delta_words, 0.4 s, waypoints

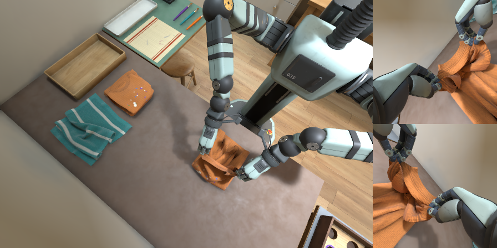R 131 709 172, 2 98 -22, -42 -19 -89, 0, tips 13 37 102, 17 48 105, 3 49 104, -10 44 102. L 252 698 88, -22 97 -5, 74 20 65, 0, tips 14 -39 102, 17 -49 105, 3 -46 104, -11 -43 102. Base. Camera 1616, 6 93 37, 100 -7 0

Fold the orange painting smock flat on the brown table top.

R right 16 down 18 away 22 tipnear 7 tipleft 1t502515493i500489496m500495498r500500500 L right 19 down 22 away 23 tipnear 3 ccw 1 tipleft 5t501487494i500511496m501504498r500499500 B500500500
